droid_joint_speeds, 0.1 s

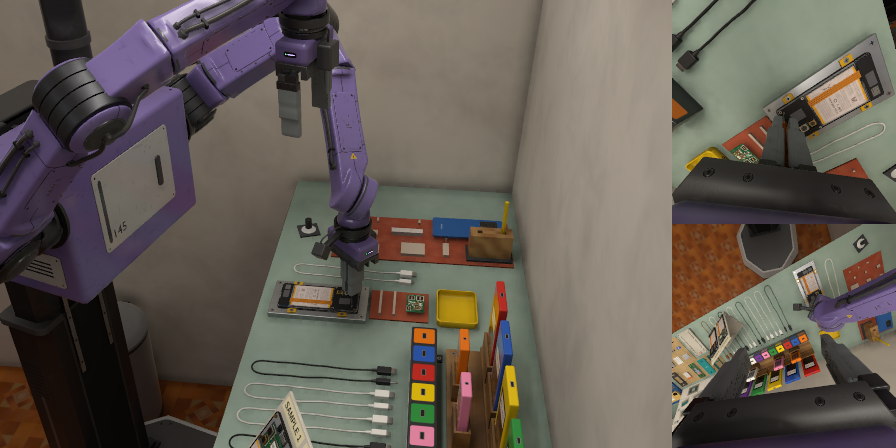R joints 143 -2 76 59 93 134 -168, 419 60 493, 0 0 -100, 0 100 0, 94. L joints 132 27 27 115 -50 -50 129, 445 189 77, 0 0 -100, -87 49 0, 7. Torso joints 750. Base. Camera 837 -819 955, -32 76 -56, 92 39 0

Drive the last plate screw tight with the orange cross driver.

[0.00, 0.00, 0.00, 0.00, 0.00, 0.00, 0.00, 0.00, -0.02, -0.01, 0.01, -0.05, 0.03, -0.02, -0.03, 1.00, 0.000, 0.000, 0.000, 0.00]
